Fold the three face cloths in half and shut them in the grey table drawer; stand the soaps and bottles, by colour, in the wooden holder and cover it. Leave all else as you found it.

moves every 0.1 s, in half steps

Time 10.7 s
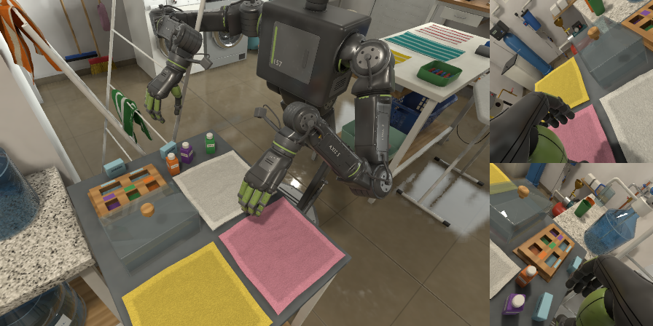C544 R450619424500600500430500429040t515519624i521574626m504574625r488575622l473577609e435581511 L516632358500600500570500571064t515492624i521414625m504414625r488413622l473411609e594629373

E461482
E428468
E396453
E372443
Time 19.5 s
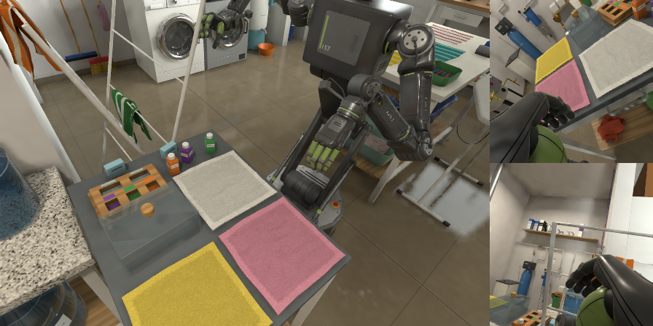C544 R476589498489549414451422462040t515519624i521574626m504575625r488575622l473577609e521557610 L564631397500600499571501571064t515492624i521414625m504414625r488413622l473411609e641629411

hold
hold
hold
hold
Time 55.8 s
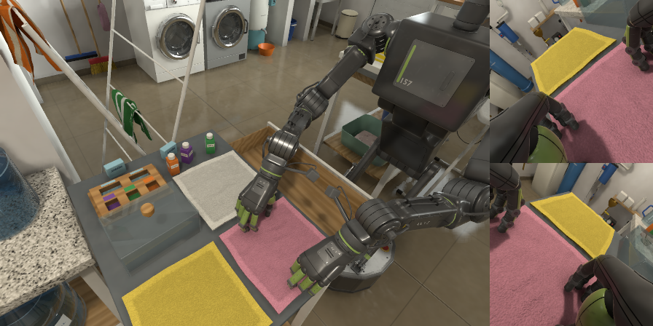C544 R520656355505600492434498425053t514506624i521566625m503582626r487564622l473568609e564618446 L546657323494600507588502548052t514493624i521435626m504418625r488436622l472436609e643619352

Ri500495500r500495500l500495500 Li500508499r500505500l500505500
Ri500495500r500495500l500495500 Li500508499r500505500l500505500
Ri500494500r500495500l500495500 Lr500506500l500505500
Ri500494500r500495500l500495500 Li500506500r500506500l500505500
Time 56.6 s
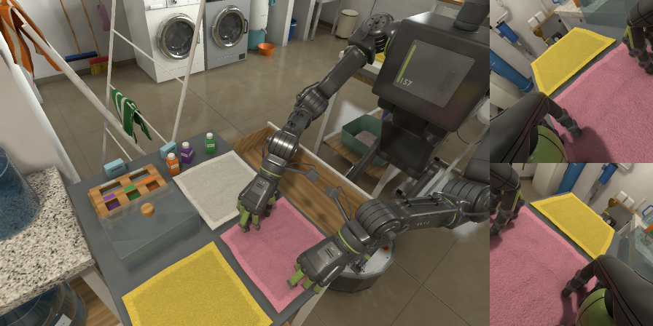C544 R520656355505600492434498425047t514506624i522556626m503581625r487552622l473556609e564618446 L546657323494600507588502548045t514493624i522448625m504418625r487449622l472449609e643619352

Rt502527497i499487495m501493499 Lr500505499
Rt503542491i498482491m501488497r500509500l500506500 Lt501494500r500501500l500501500
Rt504543488i498481491m501485497r500501500l499500500 L504508502t502479499i499505498m500505500r500488500l500487500
Rt503530489i498485494m500486497r500495500l500495500 Lt503465494i498512494m500510498r500488500
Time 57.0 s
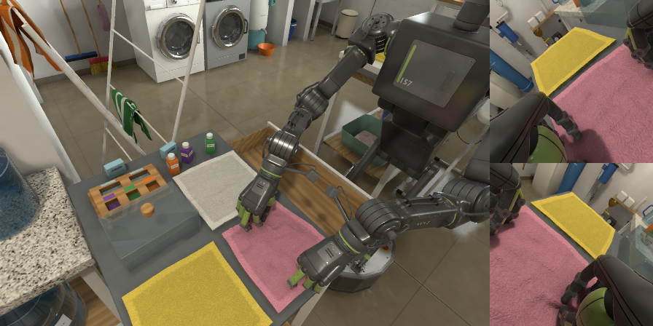C544 R520656355505600492434498425015t516530622i520545622m504574624r487560622l473563609e564618446 L546657323494600507588502548041t514491624i521453624m504417625r487450622l472449609e643619352

Rt503527489i498483493m500488498r500494500l500494500 Lt504454488i497517491m500514498r500491500l501490500
Rt504524490i497481491m500490499r500493500l500493500 Lt504462487i498516492m500515497r501500500l501500500
R502508505t504520492m500491499r500493500l500493500 Lt503475490m500513498r500504500l500505500
Rt504519492m500491498r500494500l500493500 Lt504477490m501512498r500506500l500507500
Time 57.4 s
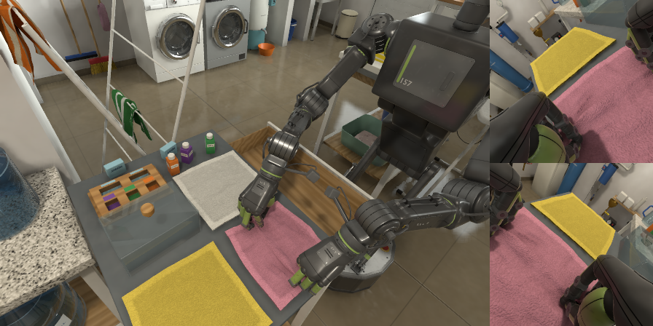C544 R520656354505600492434497425000t512544618i521544623m504562623r487552622l472554610e564618446 L546657323494600507588502548004t513464621i520458623m504431623r488444622l472442609e643620352

Rm500492499r500494500l500494500 Lt505475489m501510498r500507500l500507500
Rt506518492m500493499 L505506503m500508499r500506500l500506500
R501508507t507518492m500493499 Lt506475489m500507499r500506500l500505500
Rm500493498 L506508501t507476489r501506497
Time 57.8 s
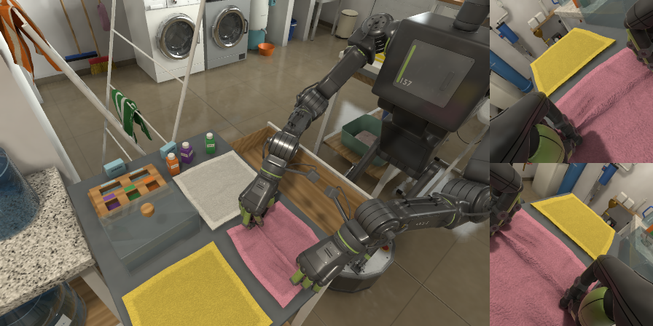C544 R520656354505600492434497425000t511548617i520542622m504559623r487548622l472549610e564618446 L545657323494600506588503548000t510454618i520460622m504438623r487448623l472449610e643620352

Rm500493498 Li498513492m500506499r501507497l500502500
R502510510t507516492m500493498
L506508501r500503499
Lt508484492
Rm501492497 Li498510494r500501500
L506510501
hold
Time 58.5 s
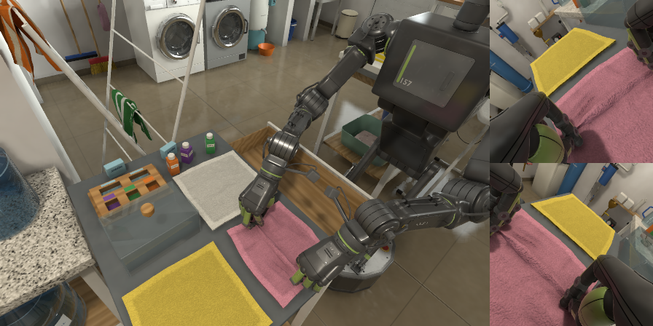C544 R520656354505600492434497425000t511549617i520541622m505559624r487548622l472549610e564618447 L545657323493600506588503548000t511452617i520461621m504438623r488454620l472451610e643620352

Lr500502499
L506508501
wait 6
L506510501
hold
R503512508
L506508501
R503510508
hold
hold
R503504508 L508502502
R502498510 L509494500
R499488511504502497500 L510484498m500506498
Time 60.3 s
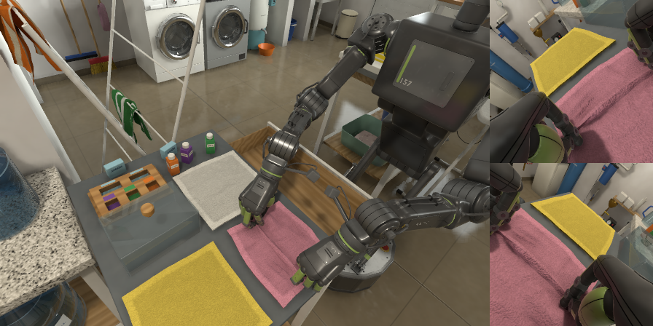C544 R520656355505600492434498425000t511549617i520541622m505558624r487547622l472549610e564618447 L546657323494600507588502548000t511451617i520461621m504438624r488455619l472451610e643620352

R499478511 L508472497501500498500
R501468507 L505464498t507485493m500503499
R502466505 L504464502
R501468503 L502464501
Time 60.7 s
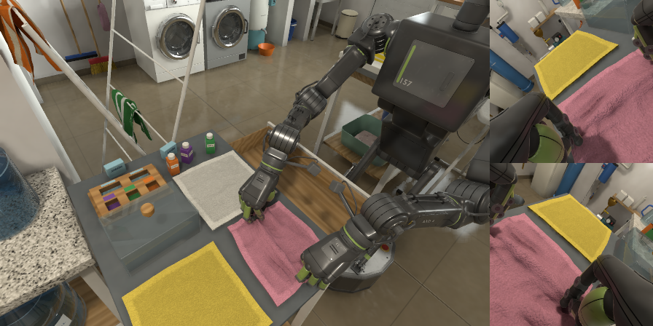C544 R520651356506600494434499425000t511549618i520541622m505558624r487547622l472549610e563617447 L547651322495600507588501548000t511451617i520461621m504442623r488456619l472451610e643618350

R501470503 L502466501t504511507i501493503m500500503r500498502
R504480502 L502478501t504509507i501490504r500493502l500498500
Li501490504m500501502l500496500
Lt505503503m500505500r500496501
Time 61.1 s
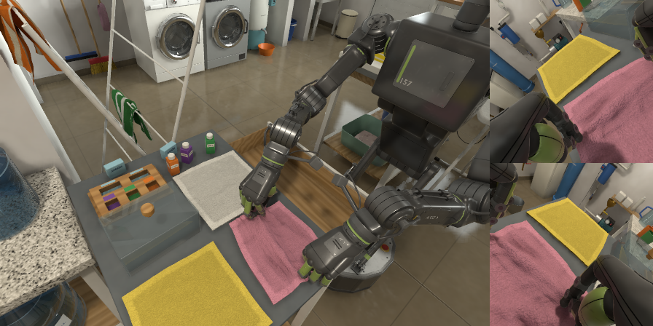C544 R520647356506600494434499425000t511549618i520541622m505558624r487547622l472549610e562616447 L547646322495600507588501548000t510454622i521455624m504442626r488450621l472449610e642617349

Lm500506500
Lt505507502i500494501m500502499r500495500l500497500
L501498503t504521502i501482502m500489499r500487500l500484500
L498498504t503533502i502467503m500475501r500474500l500476500
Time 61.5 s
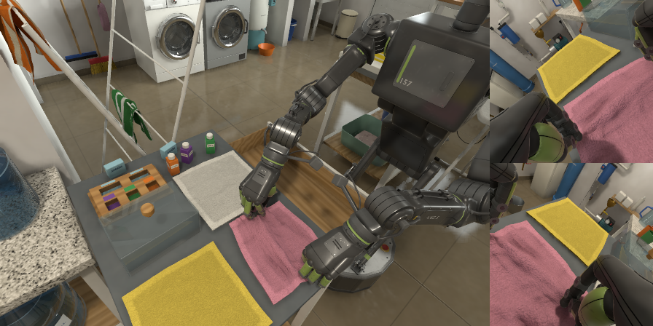C544 R520647356506600494434499425000t511549618i520541622m505558624r487547622l472549610e562616447 L547646322495600507588501548000t511456622i521451624m504442625r488445621l472443610e642617349

L496500504t503535502i503459502m500472500r500470501l499470500
L495502506t501527500i500473500l500478500
L495504506i499486498m500488498r500486500l501487499
L495504506i498496499r500492499l502496499
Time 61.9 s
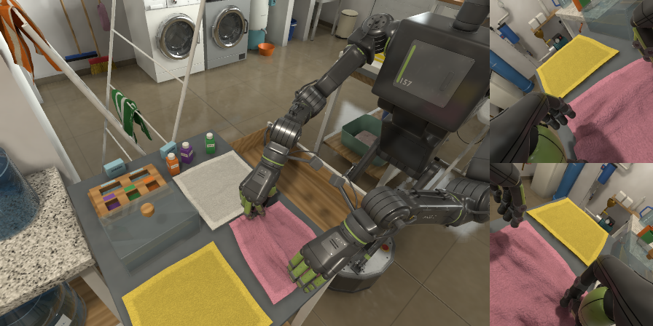C544 R520647356506600494434499425000t511549618i520541622m505558624r487547622l472549610e562616447 L545647323495600507588501548065t514493624i522412626m504414625r488415622l472412610e641616350

L496504504l501496499
L497504505
L498504504
L501504503
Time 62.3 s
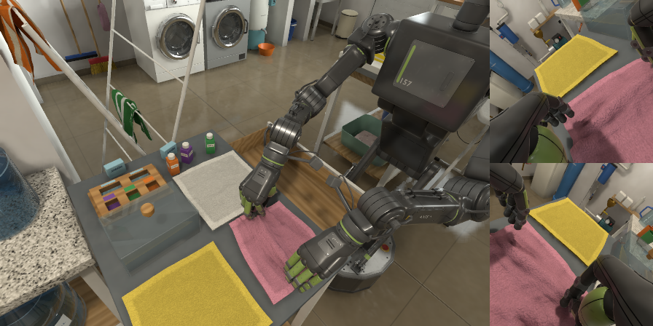C544 R520647356506600494434499425000t511549618i520541622m505558624r487547622l472549610e562616447 L544649323495600507588501548071t515496624i521411626m504411625r488410621l472409608e641616351

L501504503499500502500
L501506503
L502506501
L502506501
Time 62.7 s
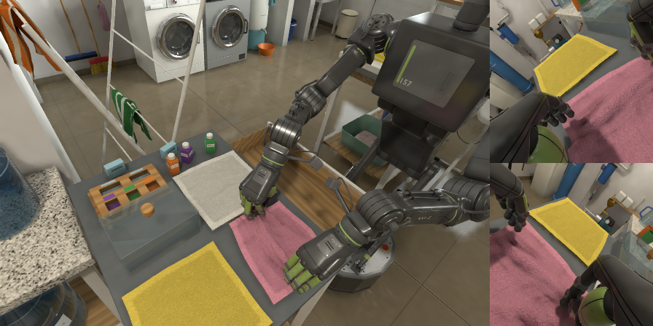C544 R520647356506600494434499425000t511549618i520541622m505558624r487547622l472549610e562616447 L544650323494600507588502548071t515496624i521411626m504411625r488410621l472408608e641617351

L504506502
L503506504
L502506501
L501508503
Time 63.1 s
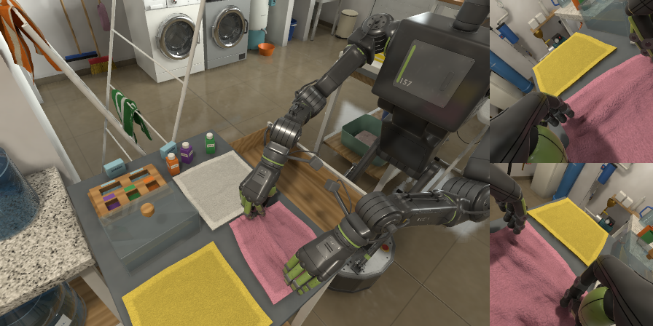C544 R520647356506600494434499425000t511549618i520541622m505558624r487547622l472549610e562616447 L544652323494600507588502548071t515496624i521411626m504411625r488410621l472408608e641618352

L501508503
L501508503
L502504501
L504502502
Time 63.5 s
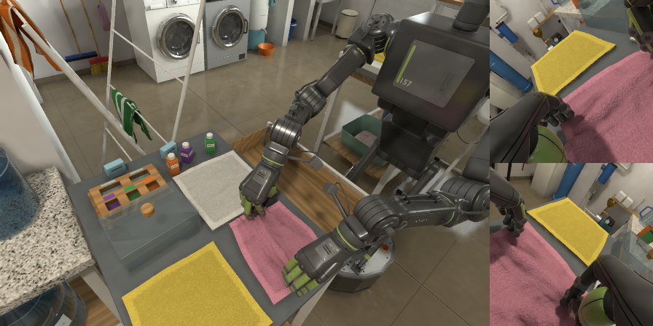C544 R520647356506600494434499425000t511549618i520541622m505558624r487547622l472549610e562616447 L544654323494600507588502548071t515496624i521411626m504411625r488410621l472408608e641618352

L504500502
hold
hold
L501498503
L501500503
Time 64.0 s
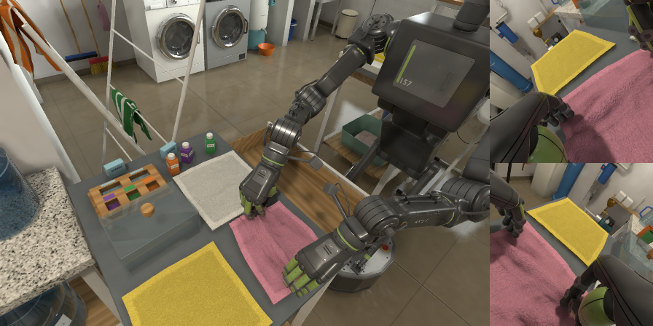C544 R520647356506600494434499425000t511549618i520541622m505558624r487547622l472549610e562616447 L544655323494600507588502548071t515496624i521411626m504411625r488410621l472408608e641619352

L501504503
L501504503
L501504503
L501504503
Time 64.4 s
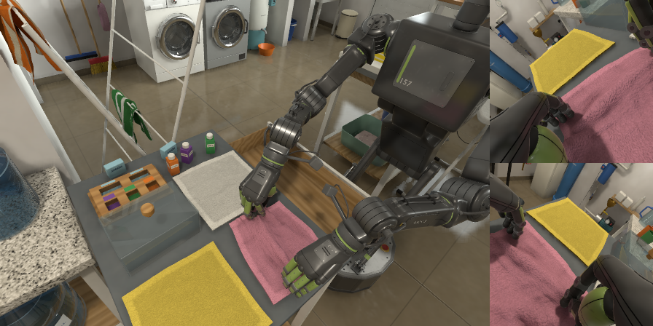C544 R520647356506600494434499425000t511549618i520541622m505558624r487547622l472549610e562616447 L544656323494600507588502548071t515496624i521411626m504411625r488410621l472408608e641619352

L501506503
L501506503
L501506503m501499501
Lt501499500i500500499
hold
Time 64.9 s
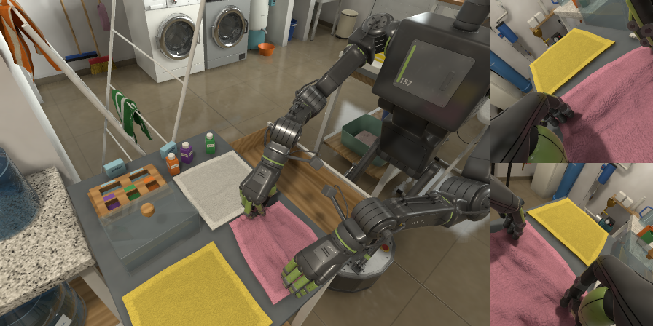C544 R520647356506600494434499425000t511549618i520541622m505558624r487547622l472549610e562616447 L544657323494600507588502548071t515497624i521411626m504412625r488410621l472408608e641619353

Lt501498501
L503508504m500498501
hold
Lt501497500
Lm500497501
hold
Lt500495500i500507500m500504500r500505500l500506501
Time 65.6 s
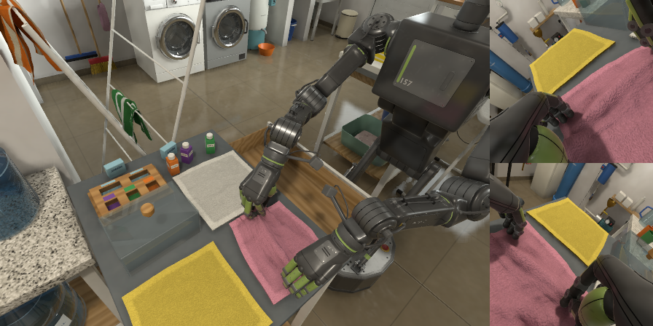C544 R520647356506600494434499425000t511549618i520541622m505558624r487547622l472549610e562615447 L544657323494600507588502548070t515497624i521411625m504412625r488410621l472408608e641619353

Lm500505500
L501506503i500507501r500505500l500506500
Lt500499500i500506500m500505500r500505500l500504500
L503508504i500506500m500505500r500505500l500504500
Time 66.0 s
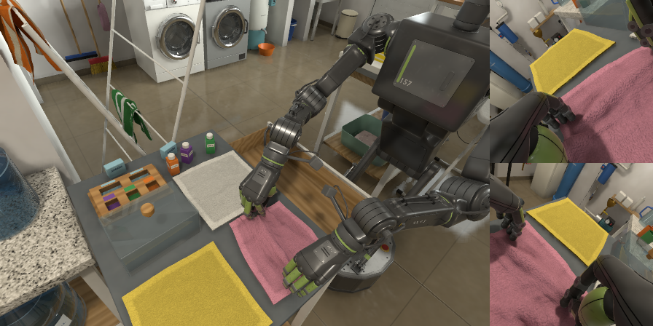C544 R520647356506600494434499425000t511549618i520541622m505558624r487547622l472549610e562615447 L544657323494600506588502548066t515497624i521418625m504413625r488416621l473416609e641619353

Lm500505500r500505500l500505500
Li500505500m501500500r500505500l500505500
Li500505500r500505500l500505500
Lr500505500l500505500
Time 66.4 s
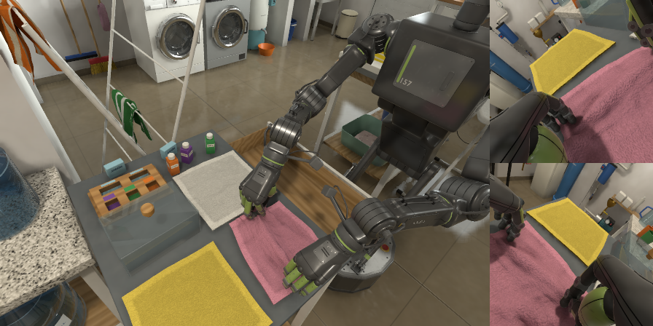C544 R520647356506600494434499425000t511549618i520541622m505558624r487547622l472549610e562616447 L544657323494600506588502548063t515497624i521425625m504413625r488422622l473422609e641619353

Li500504500r500505500l500505500
Li500504500r500505500l500505500
Li500505500r500505500l500505500
Li500505500r500505500l500505500
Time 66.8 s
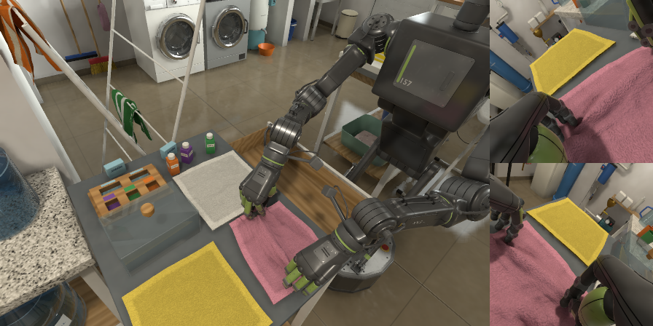C544 R520647356506600494434499425000t511549618i520541622m505558624r487547622l472549610e562616447 L544657323494600506588502548061t515497624i521428625m504413625r488428622l473428609e641619353

Li500505500r500505500l500505500
Li500505500r500505500l500505500
Li500505500r500505500l500505500
Li500506500r500505500l500505500
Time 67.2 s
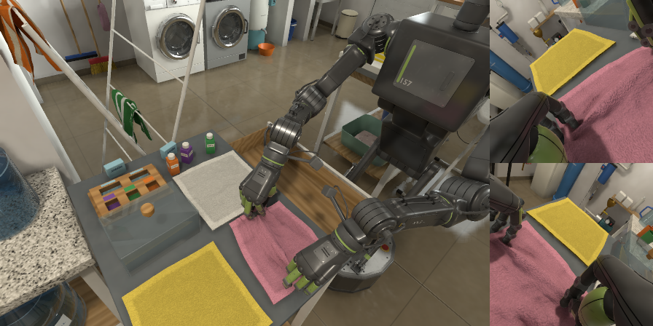C544 R520647356506600494434499425000t511549618i520541622m505558624r487547622l472549610e562615447 L544657323494600507588502548059t515497624i521433626m504413625r488434622l472434609e641619353

L504510506i500506499r500505500l500505500
Li500507499r500505500l500505500
L504508504i499508499r500505500l500505500
Lr500505500l500505500
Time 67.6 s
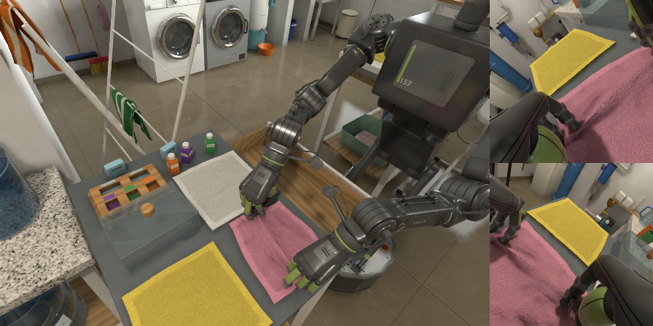C544 R520647356506600494434499425000t511549618i520541622m505558624r487547622l472549610e562615447 L544657323494600506588502548057t515497624i522436626m504413625r488440622l472440609e641619353

Lt500495500i499503499r500502500
L504510504t501479500i500510497m500505500r500490500l500488500
Lt502464495i499517493m500509499
Lt503455491i499522491m500512498
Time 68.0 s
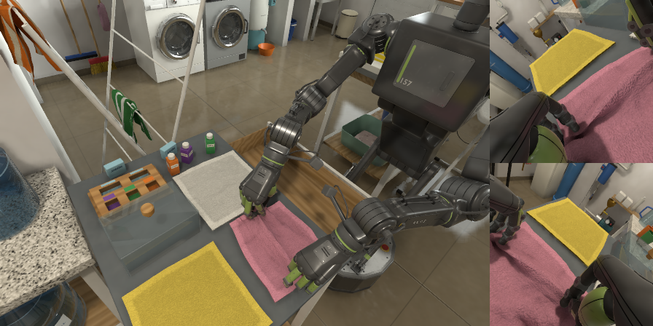C544 R520647356506600494434499425000t511549618i520541622m505558624r487547622l472549610e562616447 L544657323494600507588502548051t514493624i521439625m504415625r488438622l472437610e641619353

L501508503t504458489i499520492m500513498r500501500l500501500
L502506501t503474490i499516495m500513498r500508500l500508500
L504506502i498517495m500512499r500509500l500509500
Lt502475490i497519494m500510499r500509500l500508500
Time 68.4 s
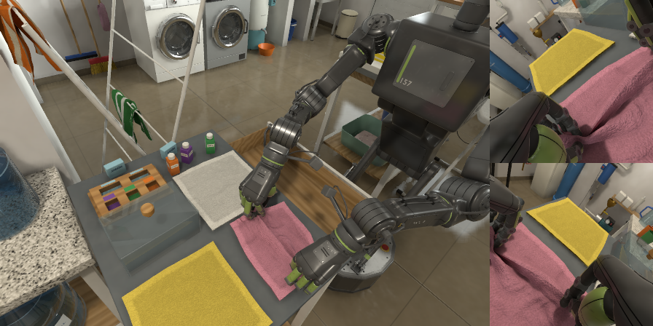C544 R520647356506600494434499425000t511549618i520541622m505558624r487547622l472549610e562615447 L544657323494600507588502548012t516468622i522452623m505429623r488437622l472436610e641619353

Lt503473489i497520492m500508500r500507500l500507500
Lt504471488i496520490m500507499r500507500l500507500
L504510502t504468486m500507499r500507500l501507500
Lm500506499r500506500l501506500
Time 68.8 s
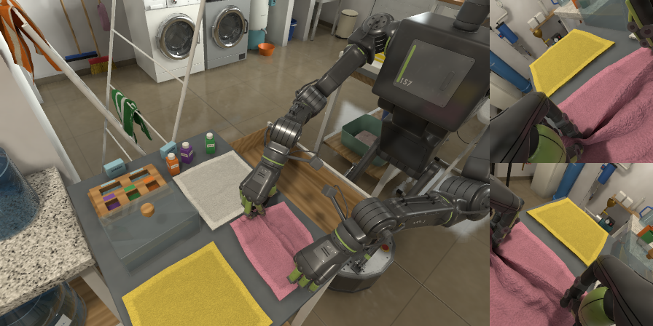C544 R520647356506600494434499425000t511549618i520541622m505558624r487547622l472549610e562615447 L544657323494600507588502548007t515469623i521454624m505439622r488447622l472445610e641619353

Lt504467486r500505500
Lt504467485m500504499l500503499
L501508503t504466485m500504499
Lm500504499
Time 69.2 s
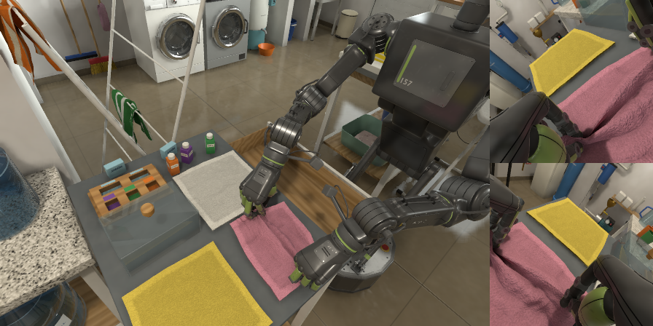C544 R520647356506600494434499425000t511549618i520541622m505558624r487547622l472549610e562615446 L544657323494600507588502548004t515467623i522452625m504443622r488452622l472451609e641619353

hold
Lm500504499
L502508501t504466484
L502506501
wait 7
L501508503
hold
hold
hold
L501502503
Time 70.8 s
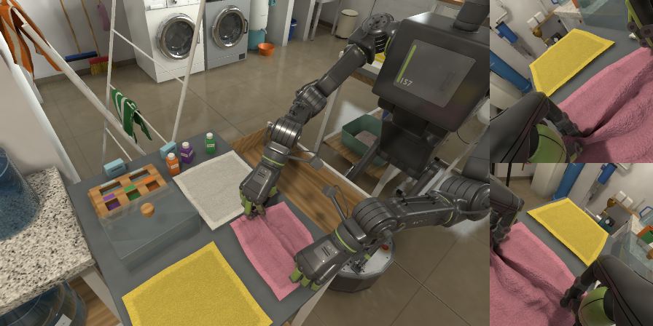C544 R520647356506600494434499425000t511549618i520541622m505558624r487547622l472549610e562615446 L544657323494600507588502548004t515467623i522452625m504444623r488453622l472451609e641619353

L503498504
R500496500498500499500 L503490504
L502482505502500501500m500504498
R501496503496500498500 L502476505t504466484
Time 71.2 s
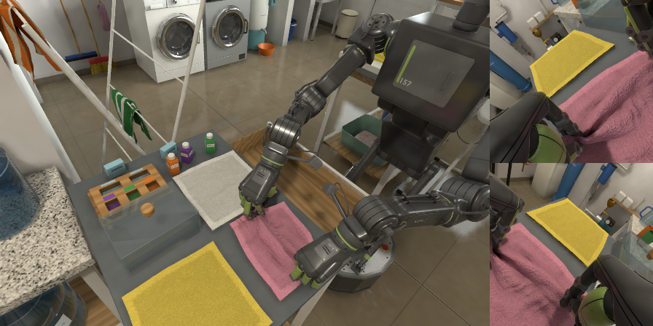C544 R520647356506600493434499425000t511549618i520541622m505558624r487547622l472549610e562615447 L544654324494599508588502548003t515466623i522451625m504445622r488453622l472451609e641619352

R503496504 L503474504502500501500
R501494503498500499500 L503474504502500501500
R502494501498500499500 L503476504502500501500
L503476504
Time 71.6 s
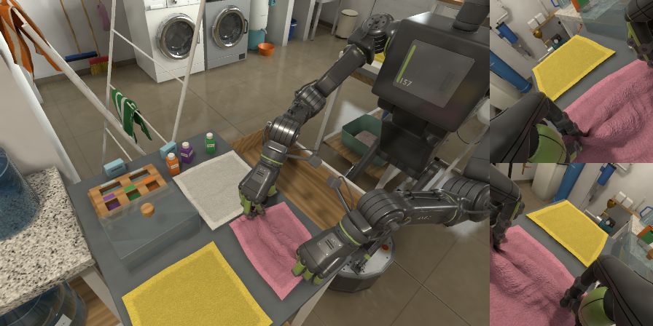C544 R520646356507599491434498425000t511549618i520541622m505558624r487547622l472549610e562616447 L544650324493599509588502548003t515465623i522451625m504445622r488453622l472451609e641618352

R502496501498500499500 L504476504502500501500
R503492504 L504476504
R503490504 L504476504
R504488502 L502474505
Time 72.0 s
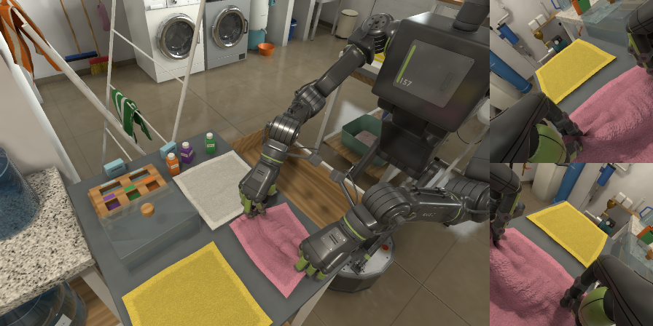C544 R520645356508599491434498425000t511549618i520541622m505558624r487547622l472549610e562616447 L545645325493599510588502548003t515465623i522451625m504445622r488453622l472451609e641617351

R504484502 L503476504
R504482502 L503476504
R503480504 L504476504
R503478504 L504476506
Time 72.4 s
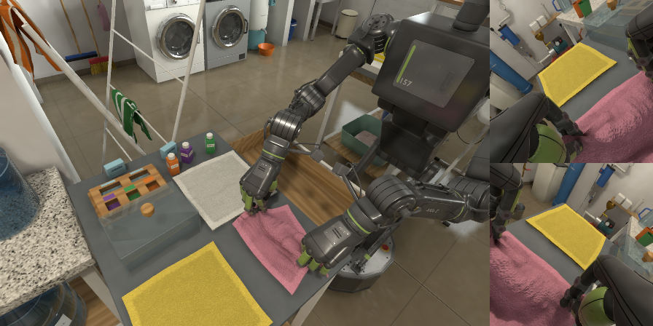C544 R521642356508599491434498425000t511549618i520541622m505558624r487547622l472549610e562615447 L545640325493599510588501548003t515465623i522451625m504445622r488453622l472451609e641616350

R504478504 L504478506
R504474504 L504476506
R504474504 L504476504
R504472504 L504476504
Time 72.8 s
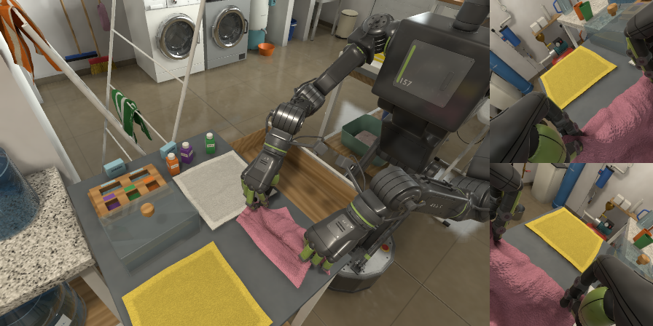C544 R521637356508599490434498425000t511549618i520541622m505558624r487547622l472549610e561614447 L546636326493599510588502548003t515465623i522451625m504445622r488453622l472451609e640615349

R504470504 L504476504
R504468504 L504476504
R504468504 L504476504
R504472504 L503480504
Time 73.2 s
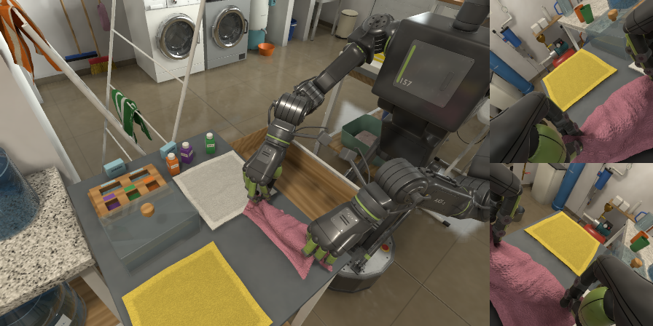C544 R522630357508599490434498425000t511549618i520541622m505558624r487547622l472549610e560612446 L546631327493599510588502548003t515465623i522451625m504445622r488453622l472451609e640613349

R504480504 L503486504e501486489
R503488504 L503492504
hold
hold
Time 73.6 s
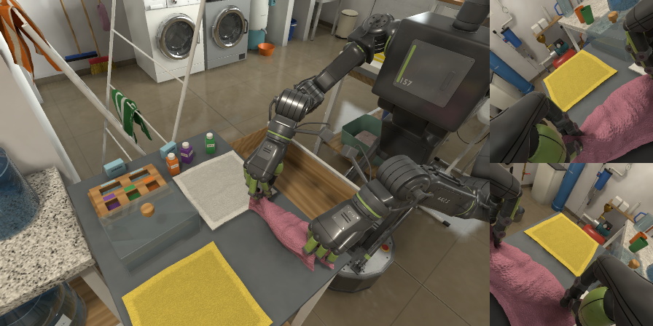C544 R522629357508599491434498425000t511549618i520541622m505558624r487547622l472549610e559611446 L546630327493599510588501548003t515465623i522451625m504445622r488453622l472451609e640612347

hold
hold
hold
hold
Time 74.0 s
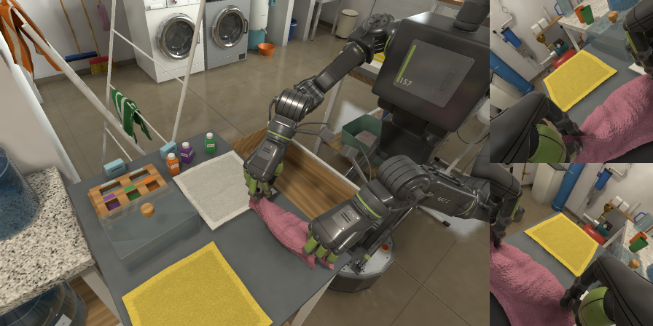C544 R522629357508599491434498425000t511549618i520541622m505558624r487547622l472549610e559611446 L546630327493599510588501548003t515465623i522451625m504445622r488453622l472451609e640612347

hold
hold
hold
hold
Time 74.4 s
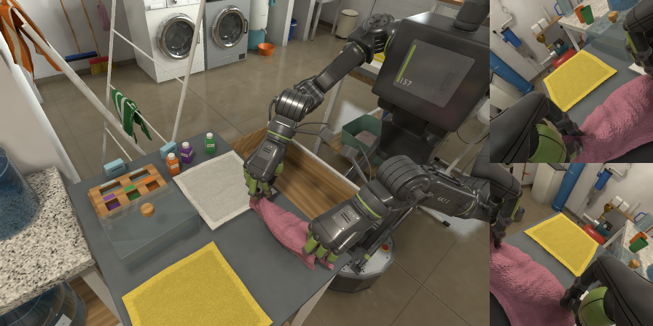C544 R522629357508599491434498425000t511549618i520541622m505558624r487547622l472549610e559611446 L546630327493599510588501548003t515465623i522451625m504445622r488453622l472451609e640612347

hold
hold
hold
hold
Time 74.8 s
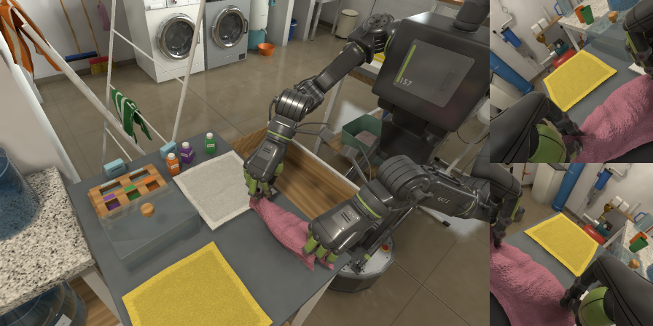C544 R522629357508599491434498425000t511549618i520541622m505558624r487547622l472549610e559611446 L546630327493599510588501548003t515465623i522451625m504445622r488453622l472451609e640612347

R503496513 L504496511499500502500
R505492525496500503500e487508527 L506496523498500504500
R510490538494500504500e479514546 L511500537497500505500
R514492547494500504500e484520550 L513500547496500507500
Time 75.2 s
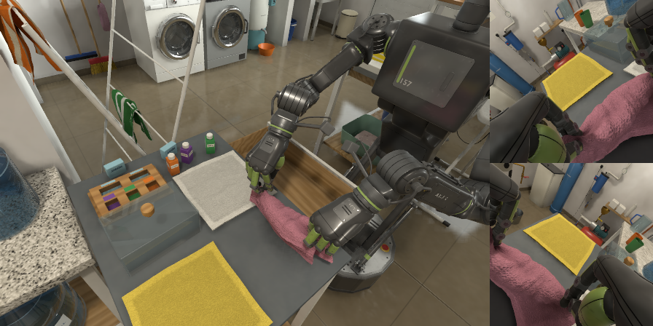C544 R523627363506599488434494425000t511549618i520541622m505558624r487547622l472549610e557613452 L548630332490599508588505548003t515465623i522451625m504445622r488453622l472451609e642615348

R515492550496500504500e495524547 L513500549495500506500
R515492550496500504500e504530540 L513502549495500506500
R514494547493500505500e507532539 L515502546496500507500
R514496547493498505500e505530543 L515504546496500507500
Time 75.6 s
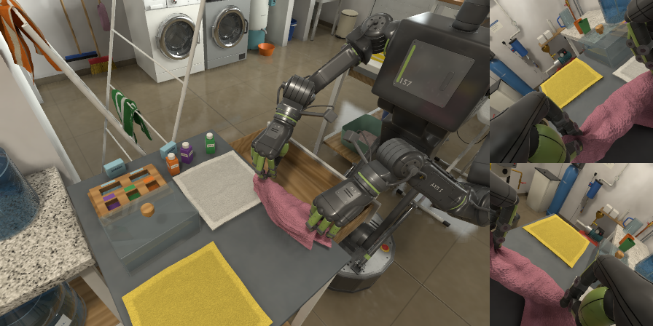C544 R526626373502599483434488426000t511549618i520541622m505558624r487547622l472549610e557620462 L550630342484599505587512548003t515465623i522450625m504445622r488453622l472451609e646621351

R515496550493498505500e505526547 L516504548496500507500
R517498551493500505500e506524550 L517502551496500509500
R519500552493500505500 L517504551496500509500
R519500552492500507500 L519506552496502509500
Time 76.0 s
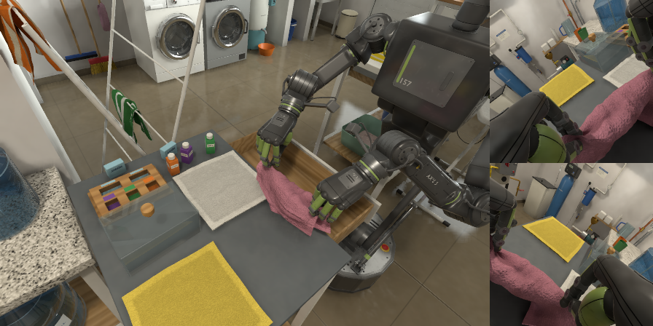C544 R529626384497597477435481426000t511549618i520541622m505558624r487547622l472549610e559626474 L554632353478597501586519547003t515465623i522450626m504445622r488453622l472451609e650627354

R519502552492500507500 L519508552495502511500
R519504552492500507500 L520508550495500511500
R521504548492500507500 L520510550493500510500
R519504547492500507500 L519512547493500510500
